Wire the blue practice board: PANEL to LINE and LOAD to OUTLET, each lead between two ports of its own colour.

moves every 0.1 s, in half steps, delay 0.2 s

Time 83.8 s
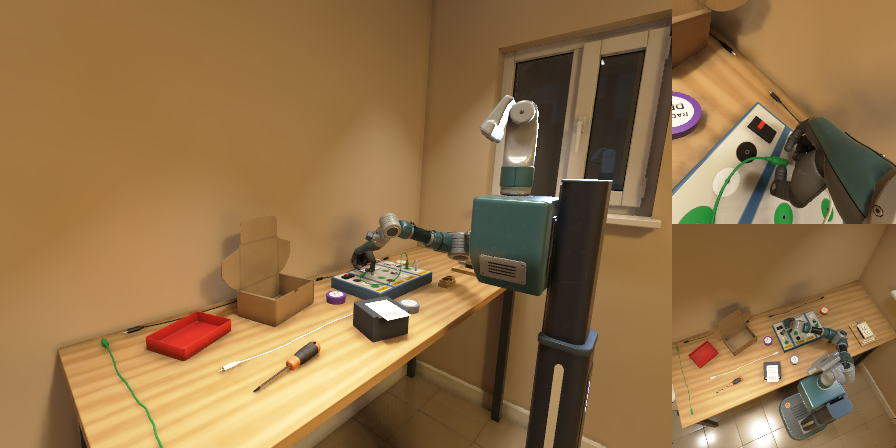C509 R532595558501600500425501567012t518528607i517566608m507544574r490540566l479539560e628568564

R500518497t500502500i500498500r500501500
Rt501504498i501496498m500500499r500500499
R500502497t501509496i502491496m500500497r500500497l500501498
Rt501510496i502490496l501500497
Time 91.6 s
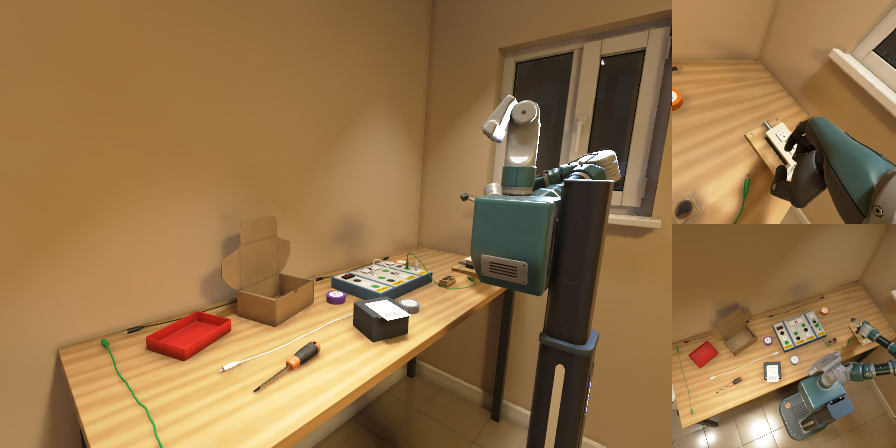C509 R654563591484599505534501594012t517528607i517566608m507543574r490540565l478539559e717490515

R482544491505476524500
R483544492504466515500
R486538495502462511500
R489534494501460508500
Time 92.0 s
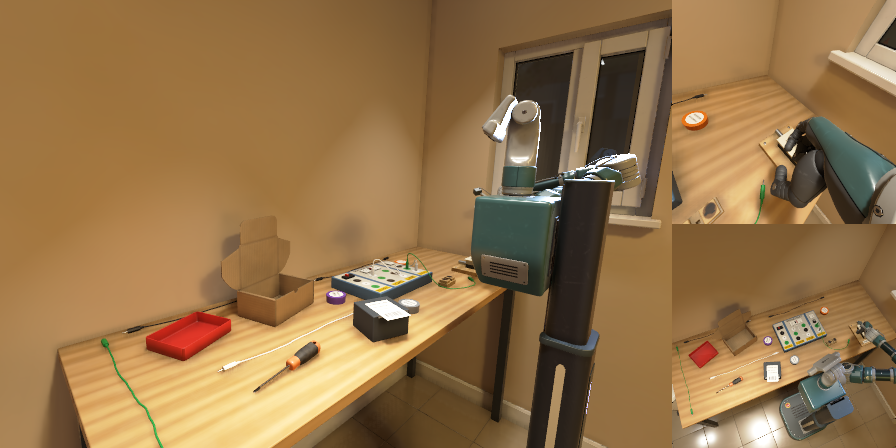C509 R652563590463592509526501597012t517528607i517566608m507543574r490540566l478539559e721494506

R489532494500458507500e490484517
R490532497500460507500e500508520
R491532498500462507500e518554516
R491532498500460507500
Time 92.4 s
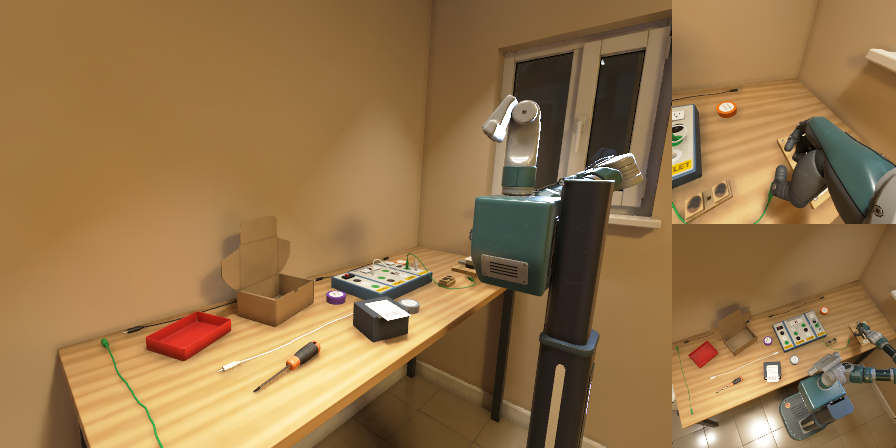C509 R649570588455589498498501600012t517528607i517566608m507543574r490540566l478539559e721493506

R488534496500458507500
R486534495498458506500
R486534495496458505500
R485532496496458505500
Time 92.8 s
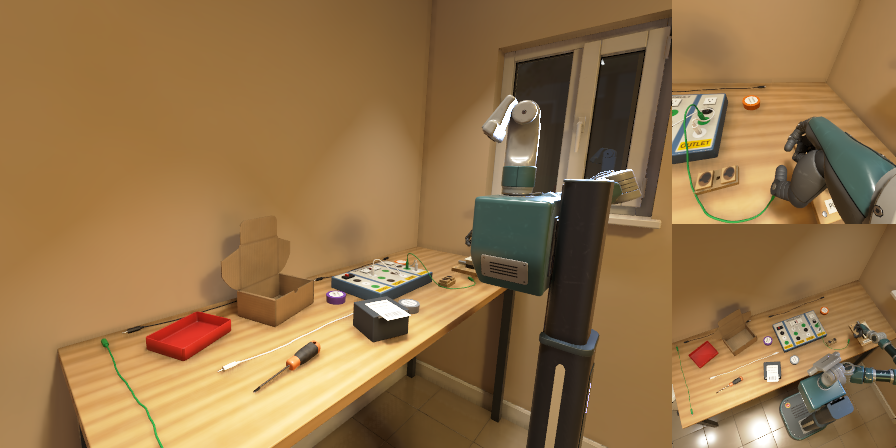C509 R648576588452587485472501596012t517528607i517566608m507543574r490540566l478539559e725507509

R485532496499458504500
R487532498499460504500
R490532497499460502500
R488530499497460500500
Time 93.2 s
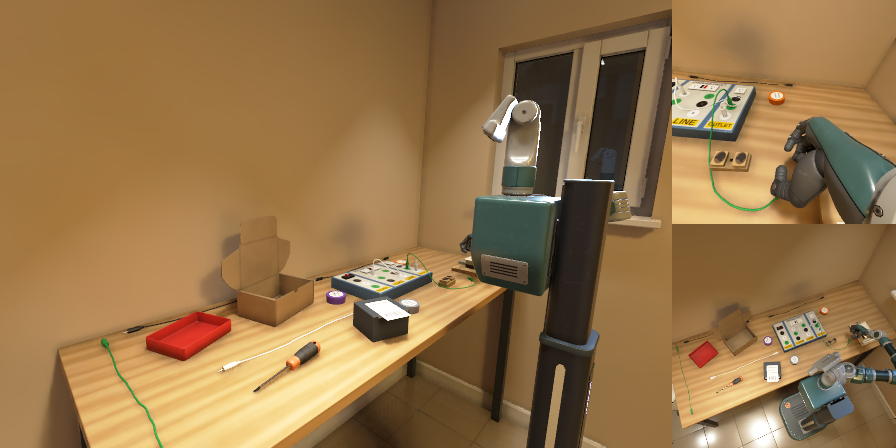C509 R645583587455584470445501584012t517528607i517566608m507543574r490540566l478539559e726522515

R487530498500458500500
R487528498500458500500
R488528499500460500500
R488526499500460500500
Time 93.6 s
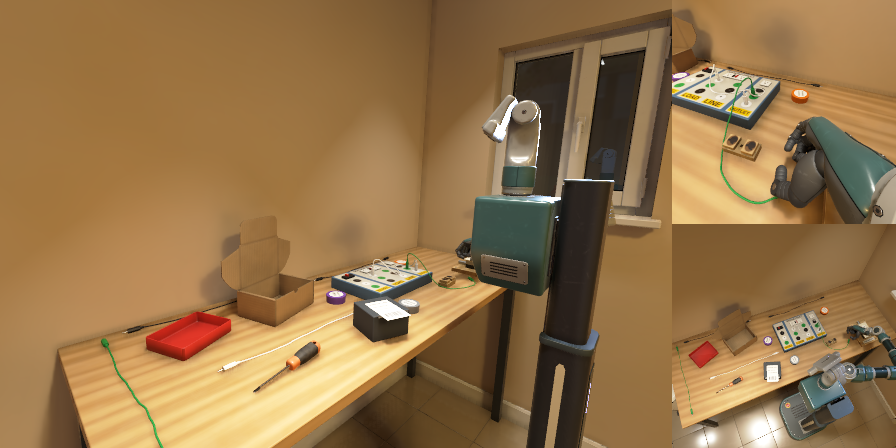C509 R643589586464583458424500565012t517528607i517566608m507543574r490540566l478539559e722528525

R488524499500460500500
R488520499501458498500
R490518500501460498500
R491516498500460500500
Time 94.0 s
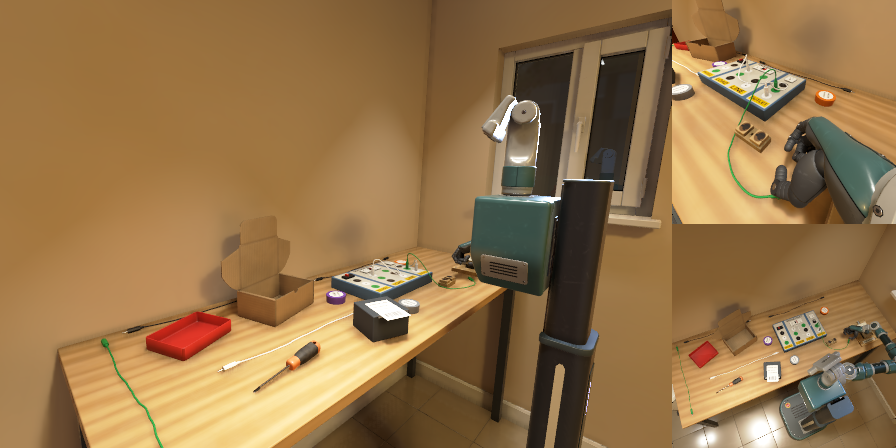C509 R642595586477583450409500541012t517528607i517566608m507543574r490540566l478539559e717530536

R491516498500460500500
R490512500500458500500
R490510500500458500500
R493508500498460499500
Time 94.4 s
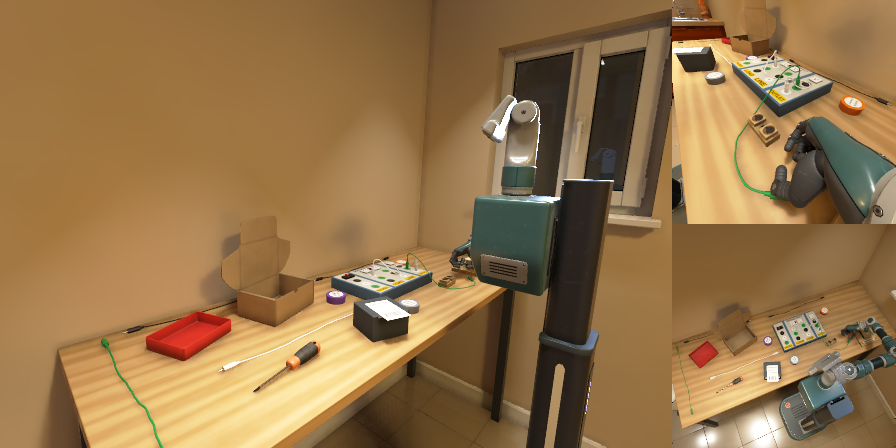C509 R640598586492584446401500514012t517528607i517566608m507543574r490540566l478539559e709530546

R493506500500460500500
R493504500500460500500
R493502500500458500500
R494500501501458498500
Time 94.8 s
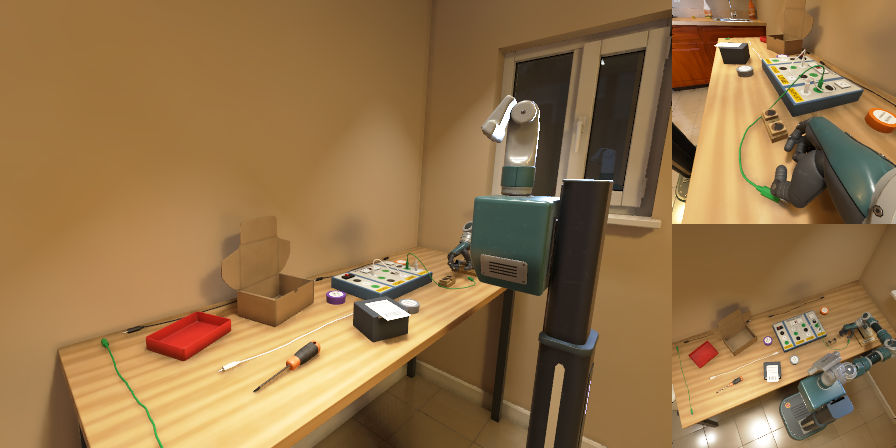C509 R639600587508583446401500485012t517528607i517566608m507543574r490540566l478539559e699530555

R494498501501460498500
R494498501500460500500
R494498501500460500500e452494531
R495496504500458500500
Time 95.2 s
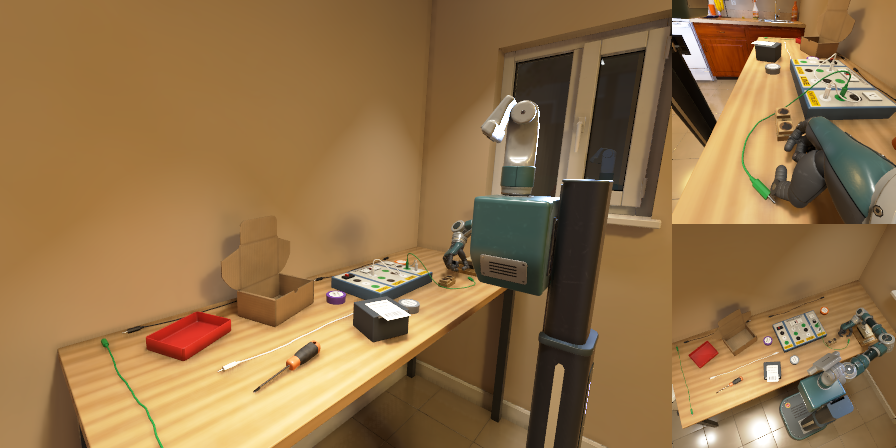C509 R639601587523584450409500458012t517528607i517566608m507543574r490540566l478539559e690530562

R495494504500458500500
R497494500500460500500
R497494500500460500500
R497494500500460500500
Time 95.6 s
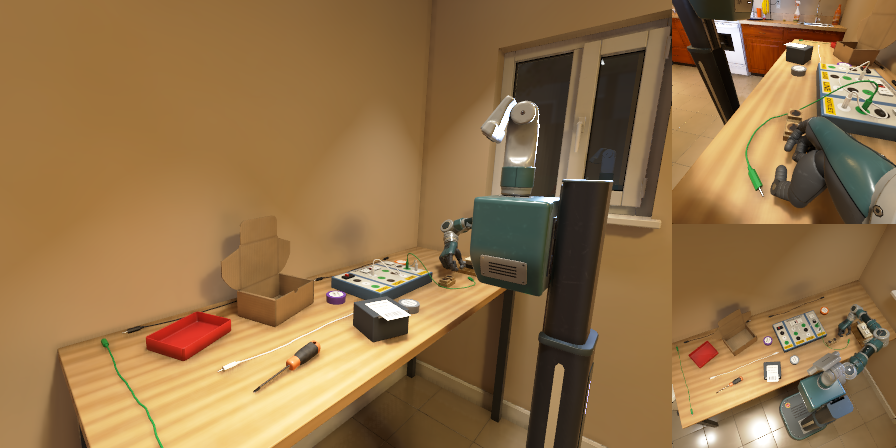C509 R638600589536584459425500434012t517528607i517566608m507543574r490540566l478539559e681529567

R494494501501458498500
R496492502501460498500e464492515
R496490505500464500500
R498498506500472500500
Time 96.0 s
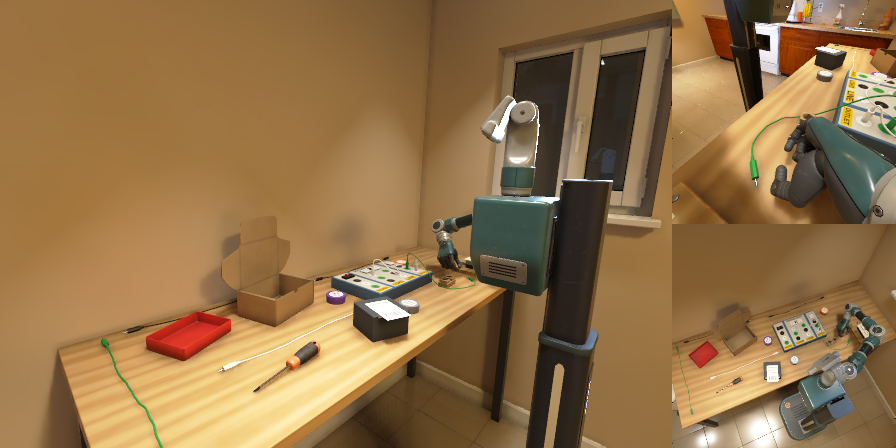C509 R638599590546584471447500415012t517528607i517566608m507543574r490540566l478539559e675529570

R498510509500482500500
R498514509
hold
hold
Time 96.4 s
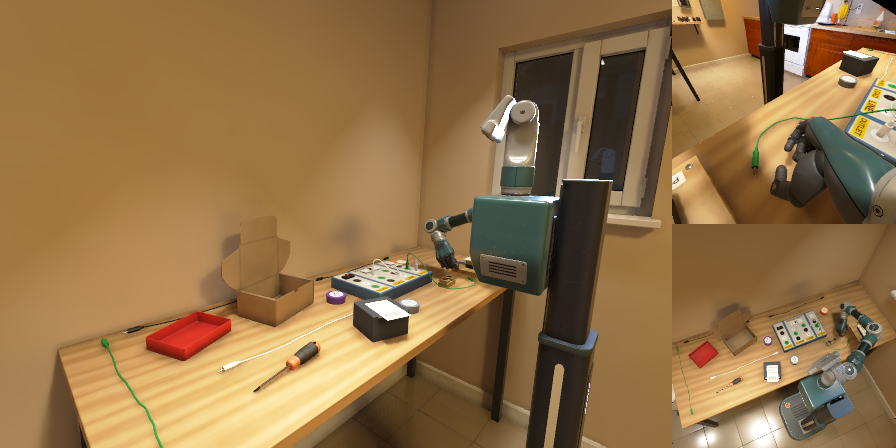C509 R638599592551584481465500406012t517528607i517566608m507543574r490540566l478539559e669528572

hold
R515504476
R529512462500496500500
R526518475500486500500
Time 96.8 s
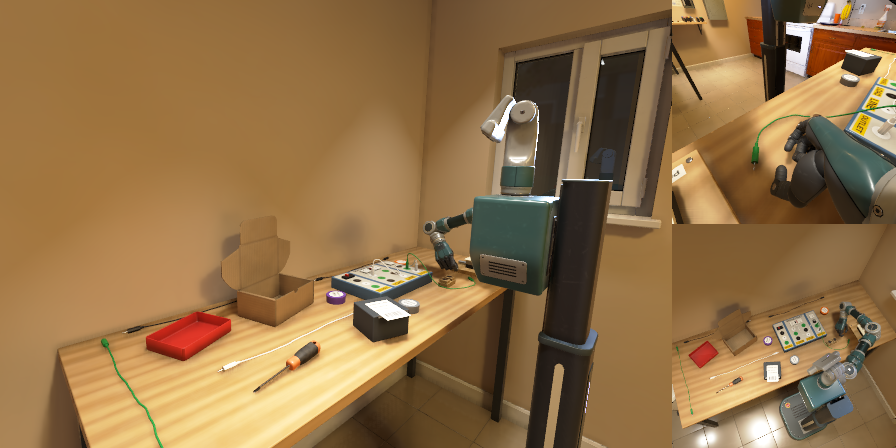C509 R638600593551584481466500406012t517528607i517566608m507543574r490540566l478539559e668529572

R510520503500474500500
R496516519500466500500
R493512520500462500500e460502513
R492506517500460500500e462496511
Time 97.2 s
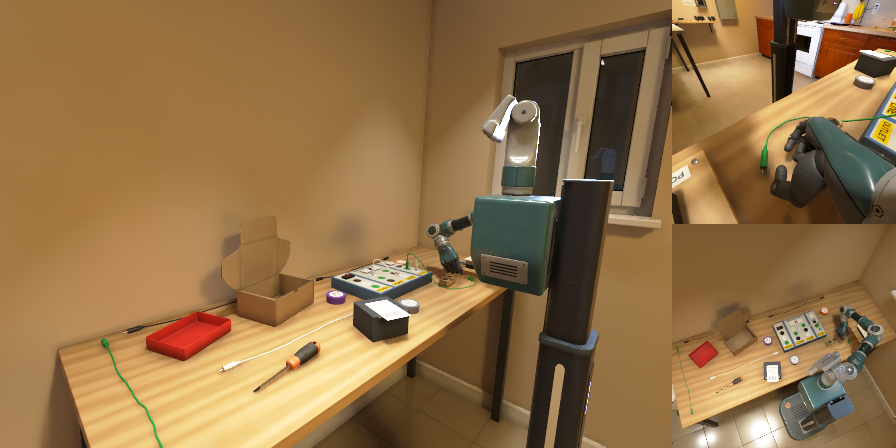C509 R642604590553584486474500403012t517528607i517566608m507543574r490540566l478539559e672530571

R494504518500460500500
R493504520500460500500
R492506521501460498500
R490506520500460500500
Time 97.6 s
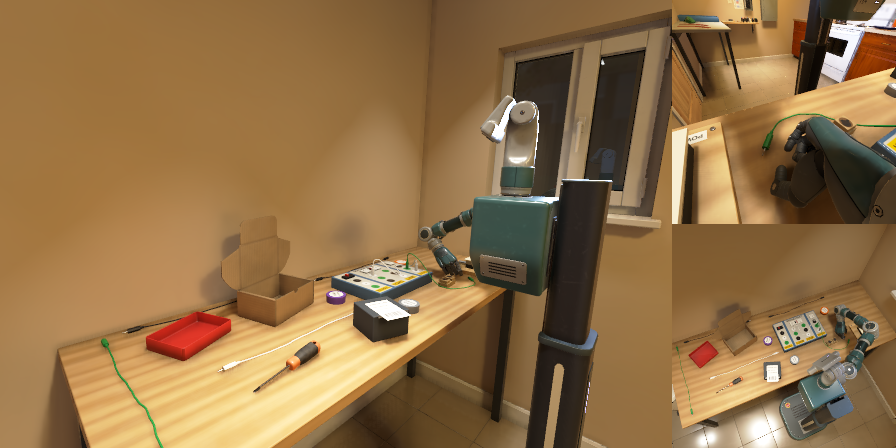C509 R640606595555584500501499400012t517528607i517566608m507543574r490540566l478539559e664529573

R491504518500462500500
R492502517502462501500
R494500515502462501500
R495500514500460500500e492490501
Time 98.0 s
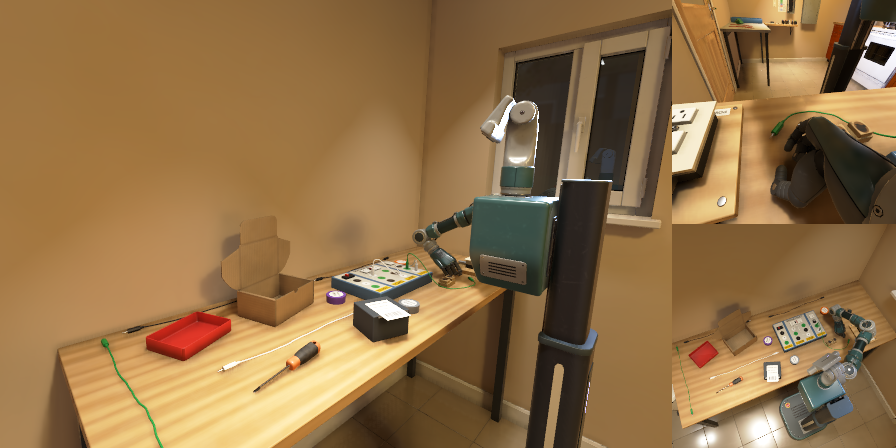C509 R639607600553584515528499404012t517528607i517566608m507543574r490540566l478539559e660530574

R497498510500460500500e496488502
R498496506500460500500
R500494500500462500500
R502494494500462500500
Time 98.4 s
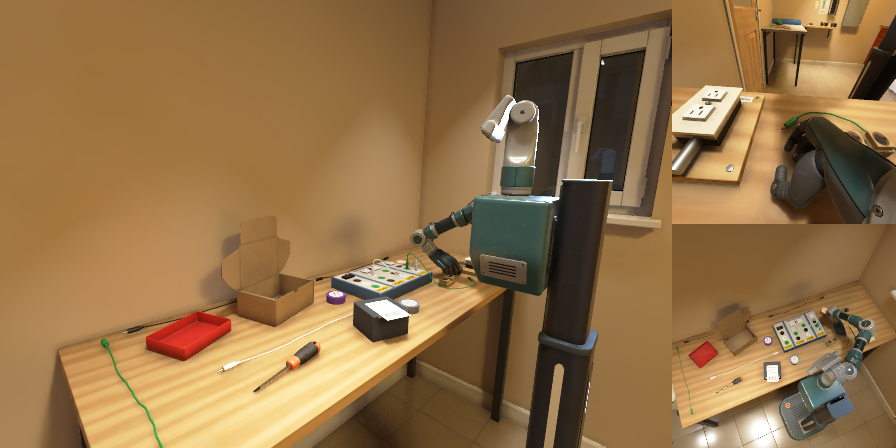C509 R637608604546584529554499416012t517528607i517566608m507543574r490540566l478539559e658528574

R504492491502462501500
R509488484502462501500
R511486478501462498500
R513484472501460498500
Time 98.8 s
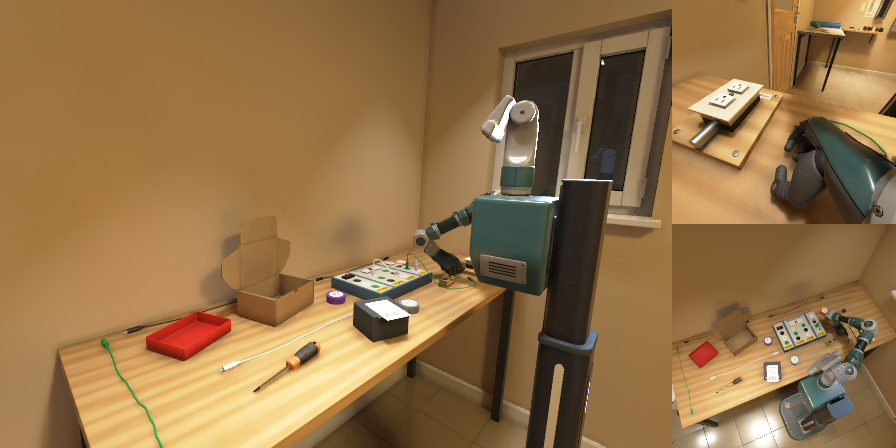C509 R637607604537584540574499433012t517528607i517566608m507543574r490540566l478539559e662526574

R514482468500460500500e546488485
R518480463500462500500e550488483
R518480459500462500500
R520482457500462500500
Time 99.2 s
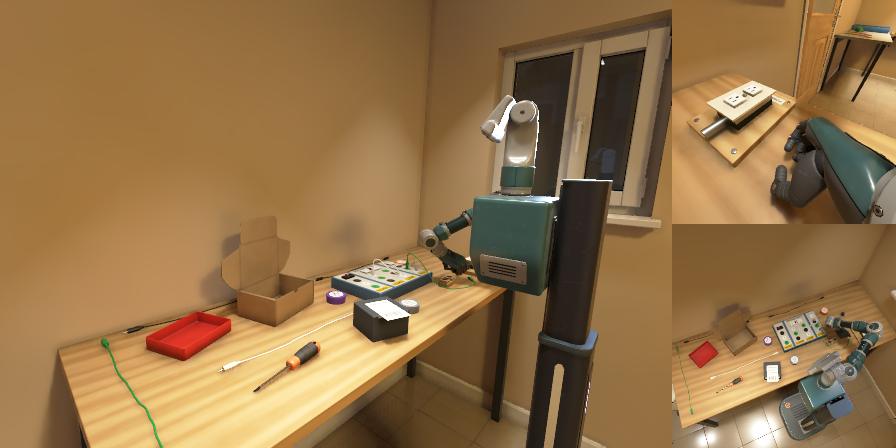C509 R640604600524584549590500456012t517528607i517566608m507543574r490540566l478539559e671524571

R521484456500462500500
R524482451500462500500e574524461
R526482445500464500500e579530455
R529484434501470498500e574530448
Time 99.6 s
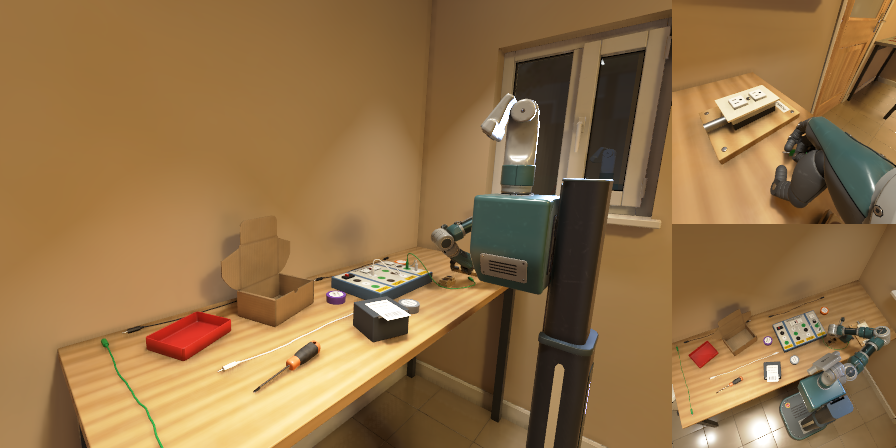C509 R643600592510584553598500482012t517528607i517566608m507543574r490540566l478539559e683524566

R530488430503480500500
R526504439503490500500
R520520457
R508518479
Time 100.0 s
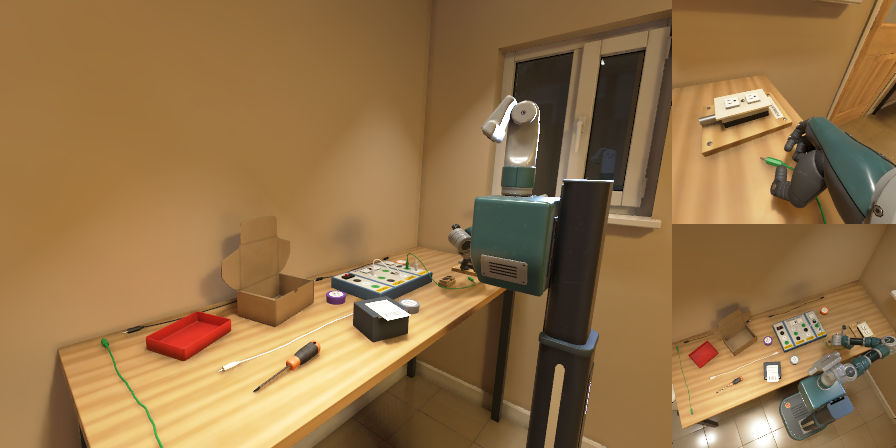C509 R648598580499584554600500503012t517528607i517566608m507543574r490540566l478539559e697529557

hold
R500500497
hold
hold
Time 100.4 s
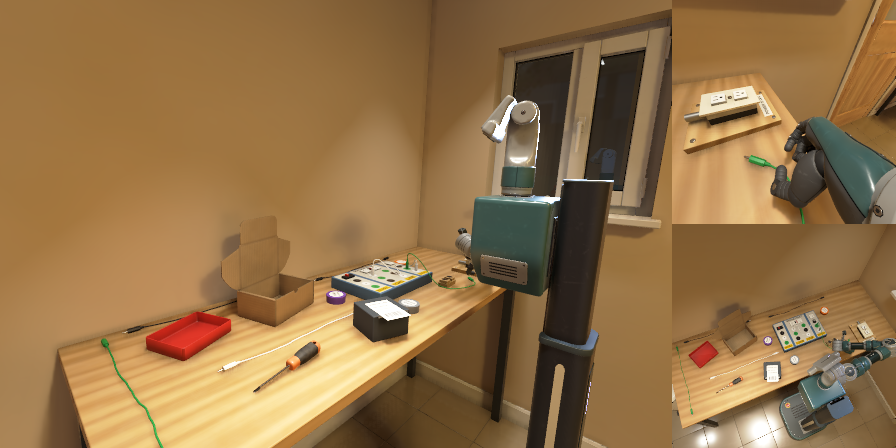C509 R651600575498584555600500504012t517528607i517566608m507543574r490540566l478539559e699530556

hold
hold
R497500498
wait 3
R500508517
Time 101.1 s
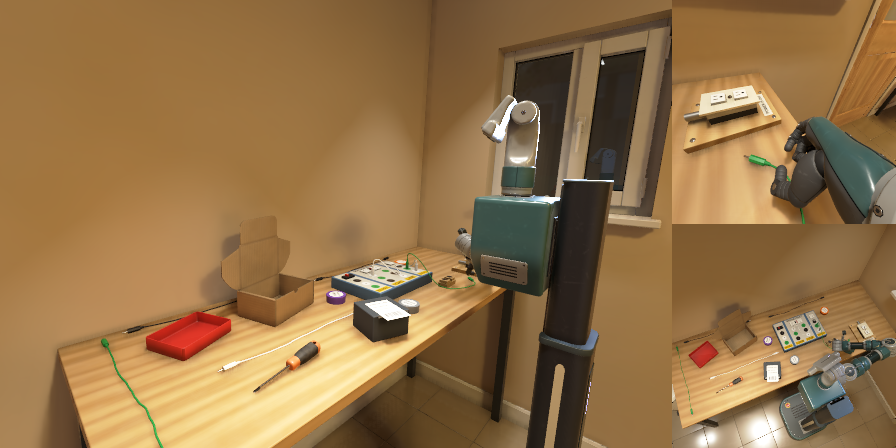C509 R651600575498584555600499504012t517528607i517566608m507543574r490540566l478539559e698530556

R498518536500502500500
R497528548
R498530543500502500500e488504506
R499532532500502500500e488506506
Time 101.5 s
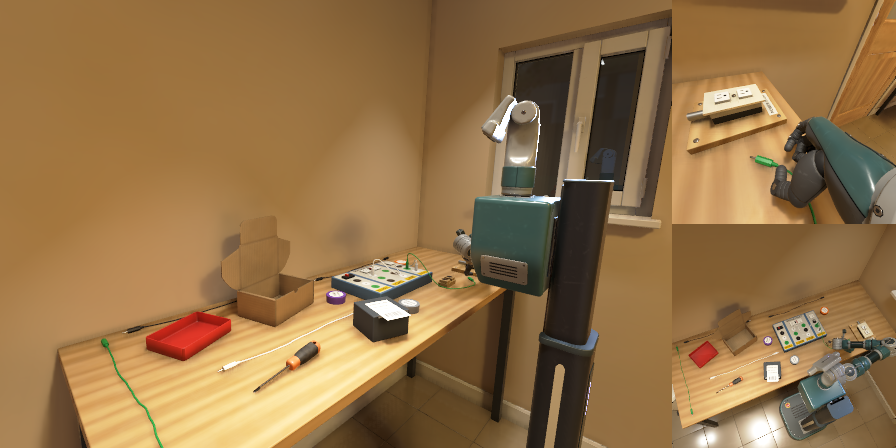C509 R651603580499584555600499503012t517528607i517566608m507543574r490540566l478539559e698530557

R500528517t500502500i500497500e488506506
R498522506t501504498i501496498e491504506
R498516499t500502500i500498500
R500508497t501505498i501496498r500500499
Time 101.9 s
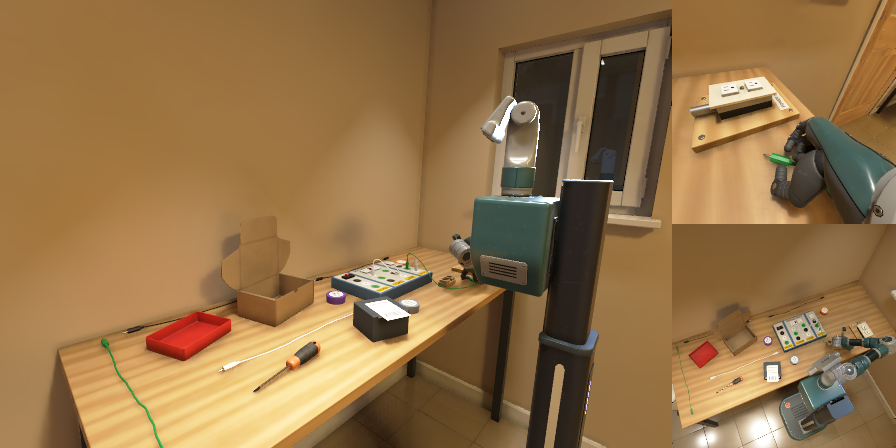C509 R650609586499584554600499502010t517529607i518565608m507543574r490540566l478539559e695531559

Rt500500501i500501501r500500501
Rt500502499i500497499r500500499
Rt499498501i499502501r500500501l501500501
hold
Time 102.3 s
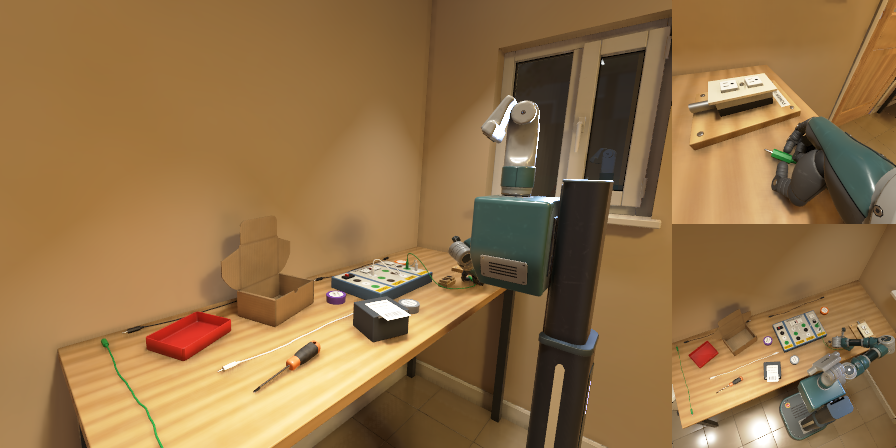C509 R650611586499584554600499502006t518532606i518562607m507543574r490540566l478539559e694531560

Rt500503501i501496501
Ri501496501
Ri501495500
Rt499500500i499500500
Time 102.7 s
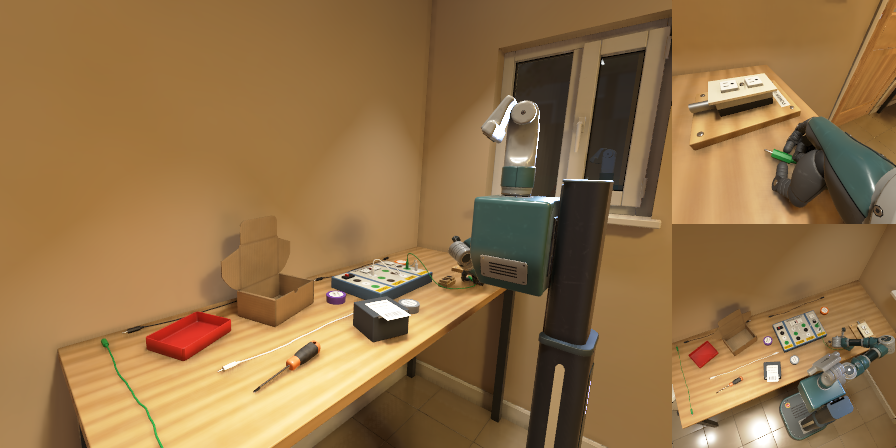C509 R650611586499584554600500502004t518533606i518561608m507543574r490540566l479539560e694531560

Rt500505497i501494496m500500499r500501498l500500499
Rt501512493i502488492m500500497r500500497l500500497
Rt502517490i503484490r500500497
Rt502515491m500500497r500500497l501500497
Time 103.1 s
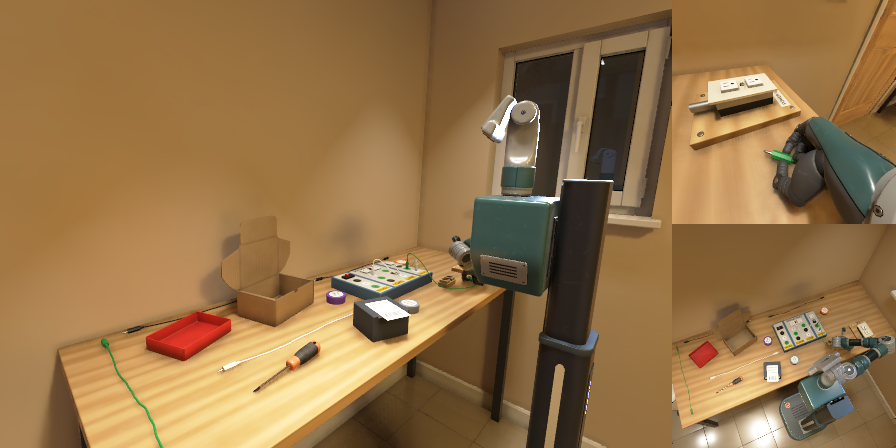C509 R650611586499584554600500502001t518535606i519558607m507543573r490540565l479539559e694531560

R500496497t502516492i503484492m500500497r500500497
R500490497m500500497r500500497l501501498
R500476497t502514492i502486492m500500497r500500497l500500498
R500460497t501510495i501490495m500500497r500500497l500500498
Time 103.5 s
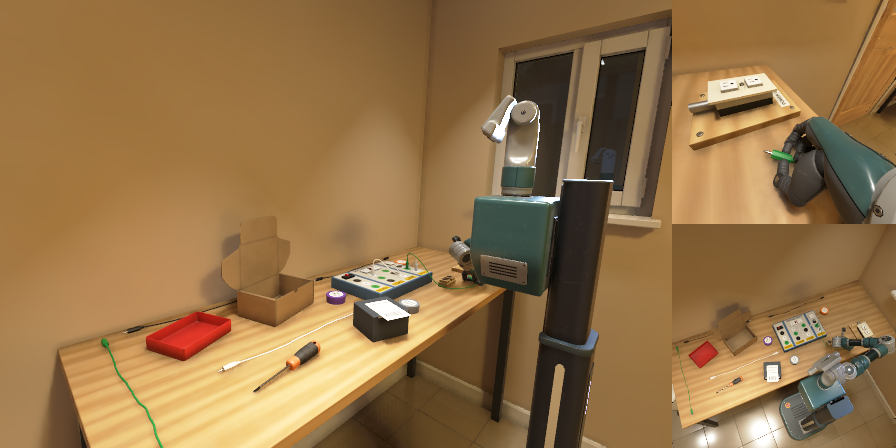C509 R650611586499584554600500502000t518536605i519557607m507543569r490540562l479539556e694531560

R500460497t501506497i501493497m500500497l500500498
Rm500500497r500501497l500501498
Rm500501498l500501498
R500498497t501507496m500501498
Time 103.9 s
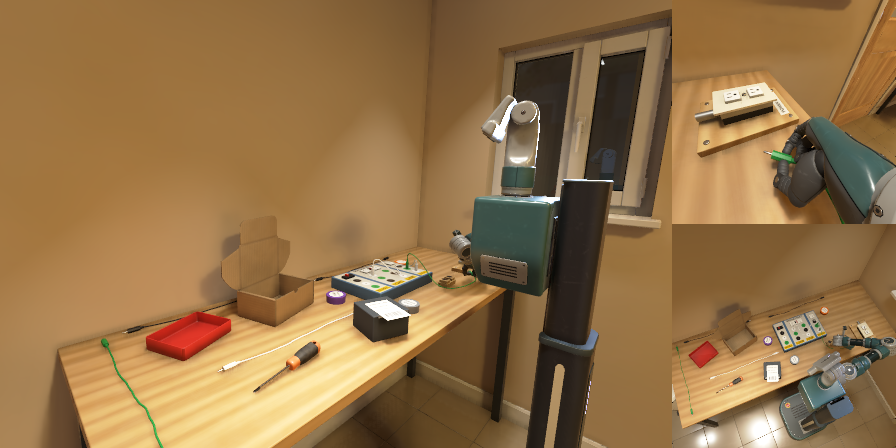C509 R650604586499584554600500502000t518535606i518557608m507543565r490540559l479540553e697531558

R500498497
Rm500501499r499501499l500501499
hold
R498500483
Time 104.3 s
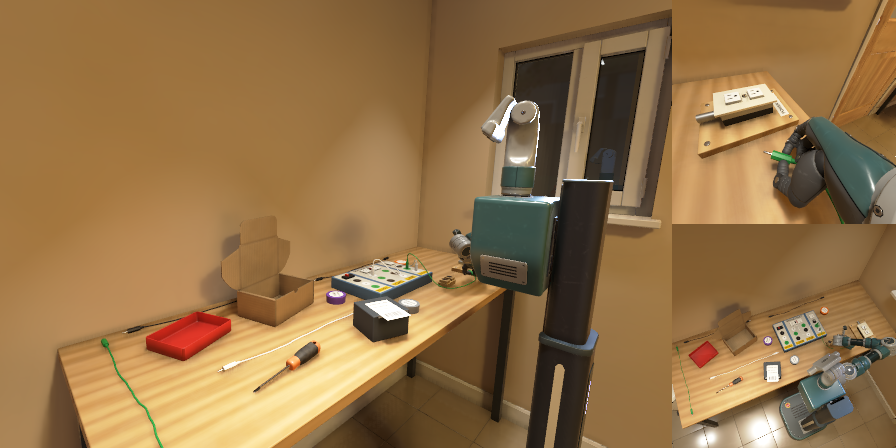C509 R650604586499584554600500502001t518535606i518557608m507544563r490541557l479541552e697530557

R493500460i501493496r500502499
R485504436493502500500
R476514419480508500500
R469516422474516501500t501508496i502492495
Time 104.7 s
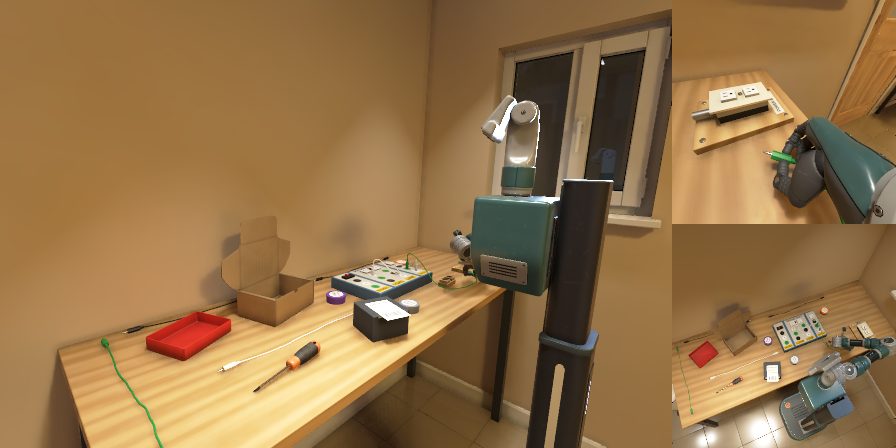C509 R649604581499584554600500502001t518535606i518557608m507545562r490542556l478542551e696531558

R468512433472524501500t501510495i502491494
R467504448472530504500t501512494i502489493
R465498456472532504500t502514493i502488493
R463492460476534505500t502515492i503486492
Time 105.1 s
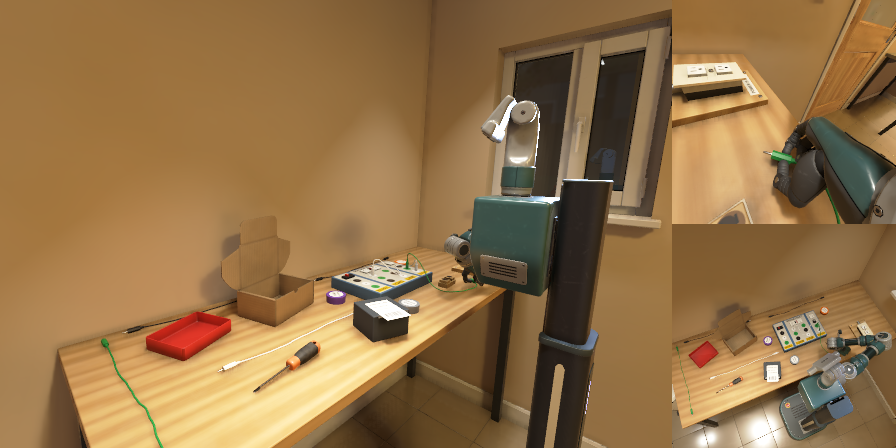C509 R644607566504592539600499490001t518535605i519557607m507545562r490543556l478542551e688531564

R459488464478534506500t502517491i503485491
R455480466477534508500i502485490
R450474470477534510500t503518490i503484490e480486510
R445466474479534512500t503516491i503485491
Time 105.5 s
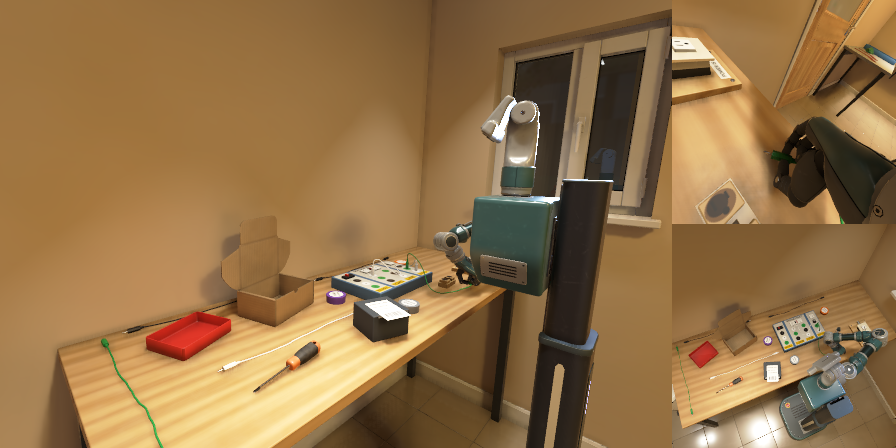C509 R637606558508597522595499467000t517536606i519557607m507545562r490543556l478542551e681531567

R441460478479534512500t503517490i503484490
R437452480479532512500
R435446483482532514500
R432442487484534515500
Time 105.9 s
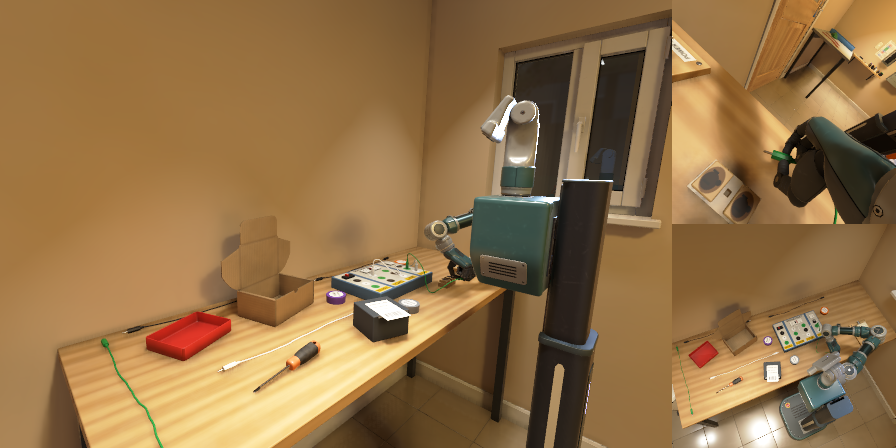C509 R625599553504600505584499446000t518536606i519557607m507545562r490543556l478542551e676528569

R430440490484534515500
R426438492482534517500
R425436493484532518500
R425434496486534519500e488484503
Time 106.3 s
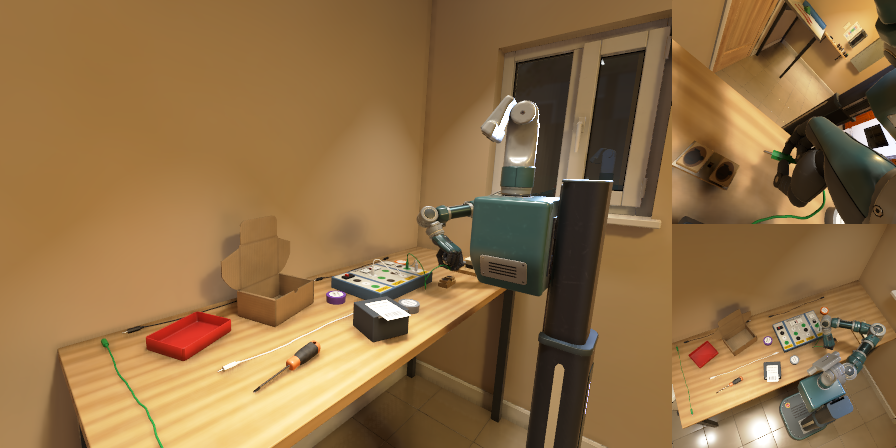C509 R611587550494600493569499428000t518536606i519557607m507545562r490543555l478542551e673526571

R424434498487534520500e488482503
R424436501490534520500e486480502
R426438502490532520500
R428440503492532521500
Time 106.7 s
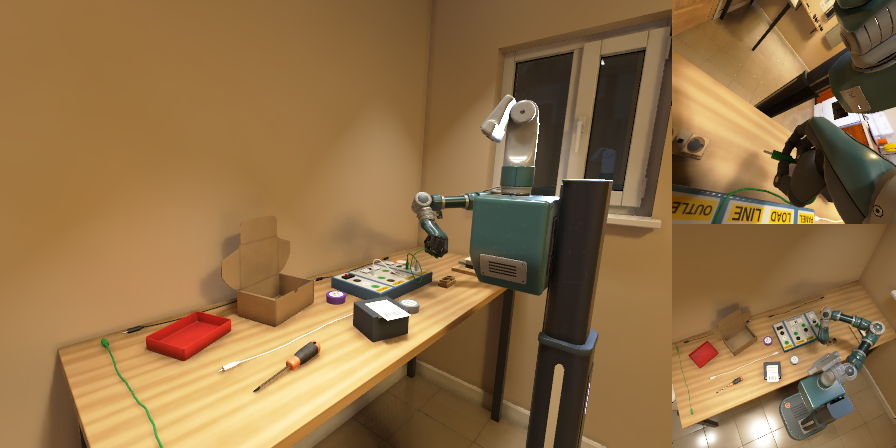C509 R595574550479597487551499414000t518536606i519557607m507545562r490543555l478542551e669523572

R428442503490534523500
R429450504492534524500
R434456505495534524500
R438462506498534523500
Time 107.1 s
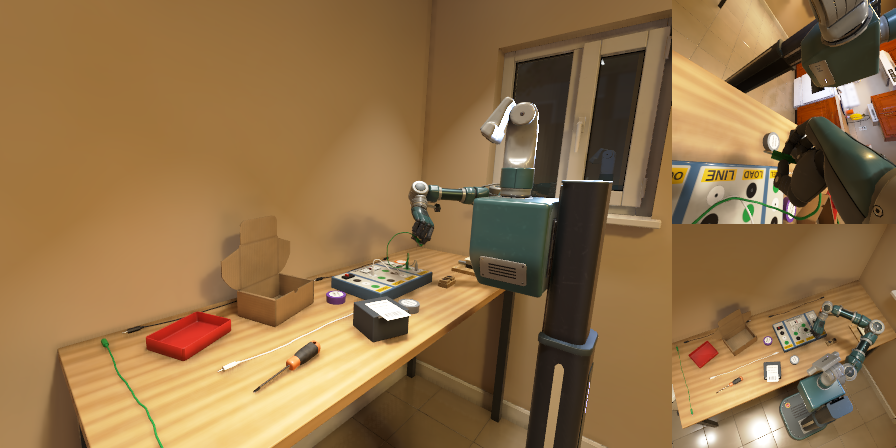C509 R579562551463592487529499404000t518536606i519557607m507545562r490543555l478542551e667520572

R441468505498534523500
R446478505499534524500
R451488506499534524500e518504496
R458496503502532524500e522500494
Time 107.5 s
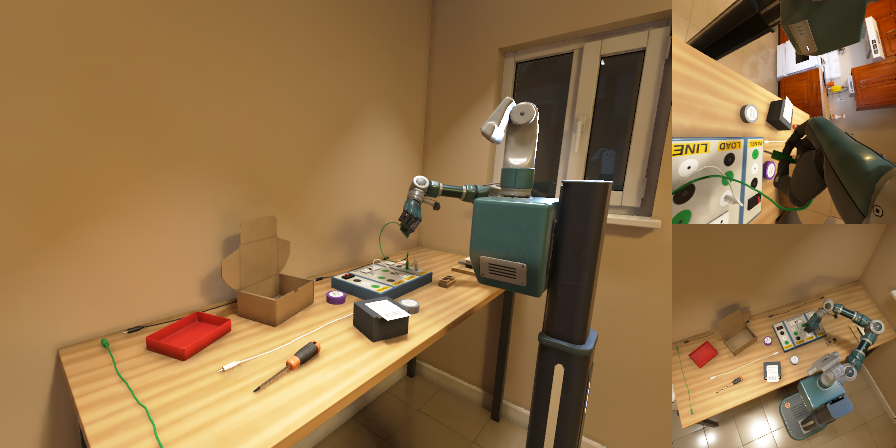C509 R566554553447585496506499400000t518536606i519557607m507545562r490543555l478542551e667520572

R460506503503532522500
R466514502505534524500
R468522503506536522500
R473530502507536520500
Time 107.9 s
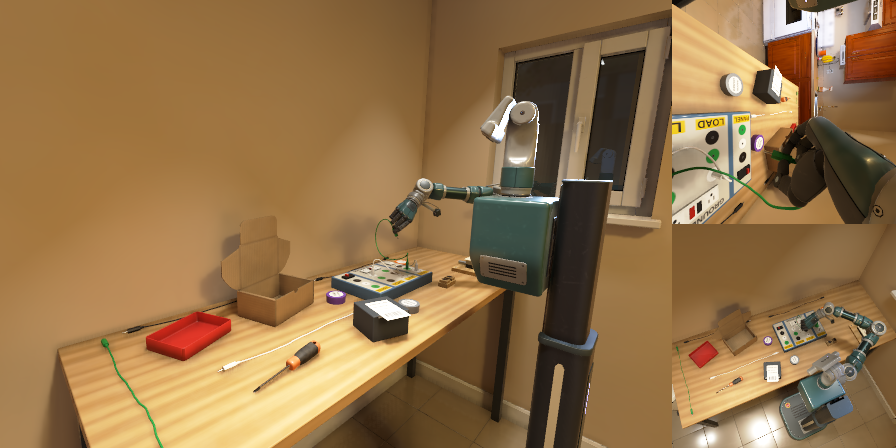C509 R556554555435575511483499401000t518536606i519557607m507545562r490543555l478542551e670520571

R474538501507536518500
R477550500506534515500
R479562502506530509500e490498503
R482574501504524505500e478496506
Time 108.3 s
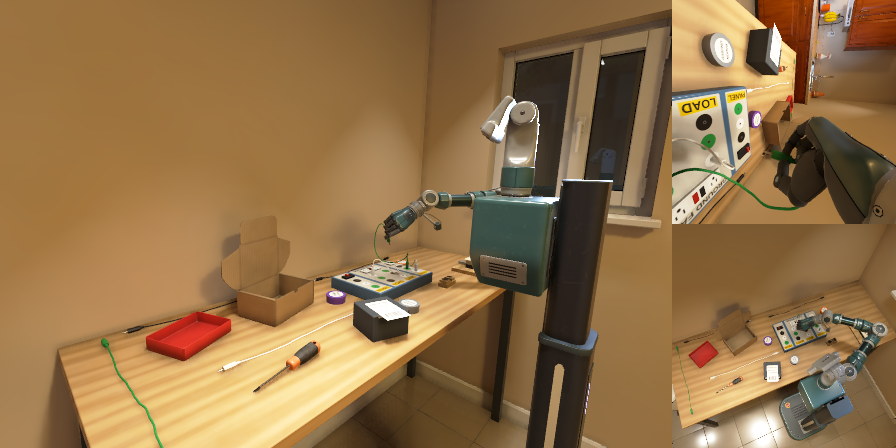C509 R551560557431565531459500409000t518536606i519557607m507545562r490543555l478542551e673522570

R487582500502516504500e480506507
R491588498
R497580498t503516491i503485491
R498562499t502512494i502489494
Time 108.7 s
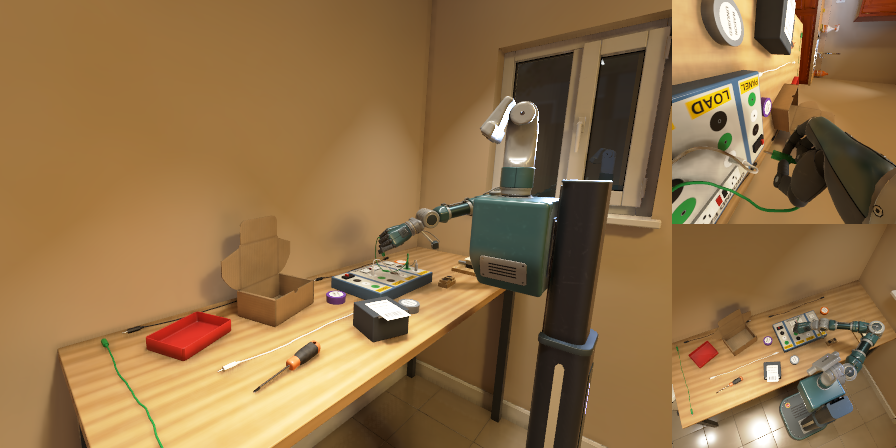C509 R547575558434562542446500416000t518536606i519557607m507545562r490543555l478542551e670522572

R500536497t501508497i501493497m500500499l500501499
hold
Rt502508496
Rm500500501l500500501
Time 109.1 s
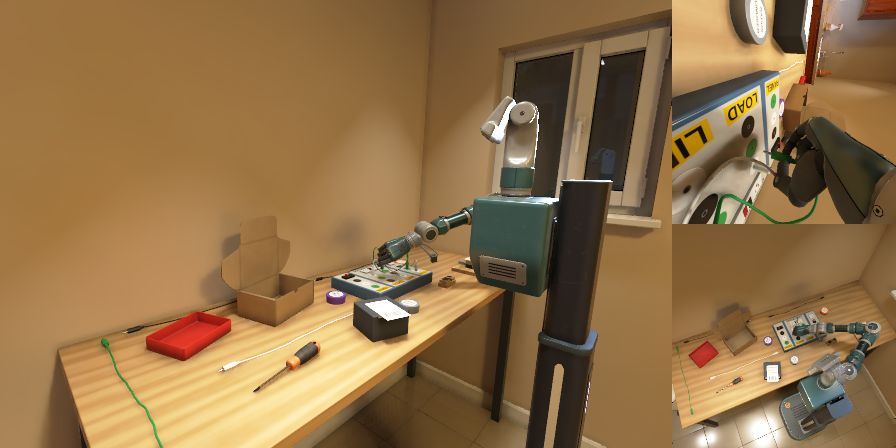C509 R547586559434562542446499416001t518535606i518557608m507545562r490543555l478542550e667528573

hold
hold
R501500496
R501504496503500510500
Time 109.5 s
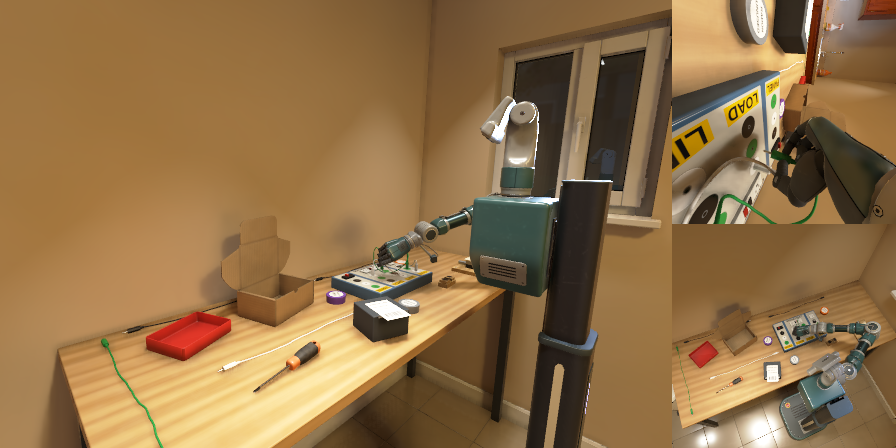C509 R547586559434562542446500416001t519535606i518557608m507545563r490543555l478542551e667528573

R502510494508500519500
R505514494509500524500t500509496i502491496
R508512493509500524500
R506512495507500518500
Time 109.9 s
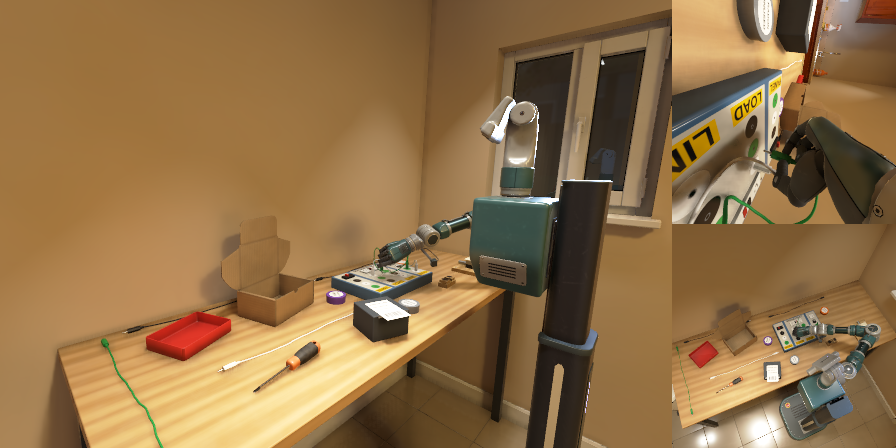C509 R547587558429555544446498416001t519535606i518557608m507545563r490543555l478542551e669532572

R504514495504500511500
R500514497
R500514497
R500514497
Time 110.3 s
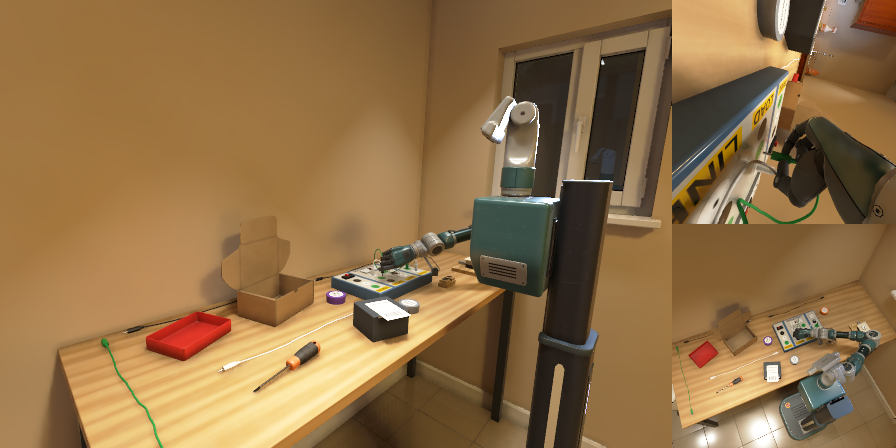C509 R548590558424545546447495416001t517535606i519557608m507545563r490543555l478542551e675543569

R500514497
Rt502510495i501490494
R501510498t503512494i502488493
Rt503513493i502487492
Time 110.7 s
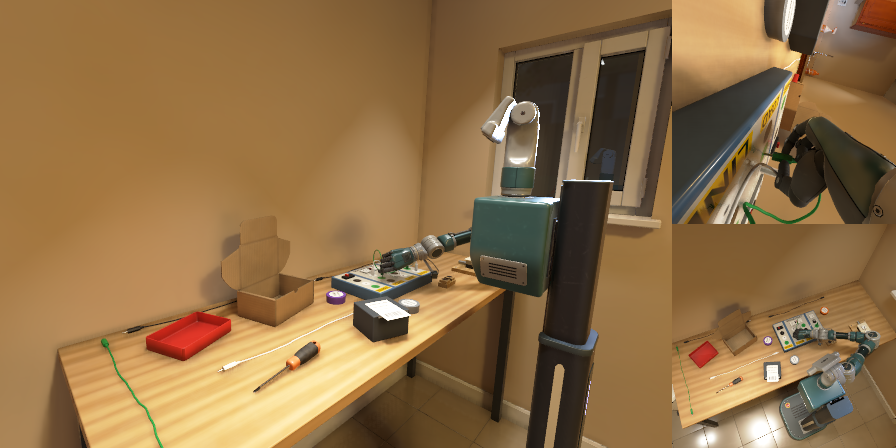C509 R547591558423545545447494415001t516535606i519557608m507545563r490543555l478542551e675546568

Rt504515492i500486491
Rt505516491i497486491
Rt507518490i501484490
hold
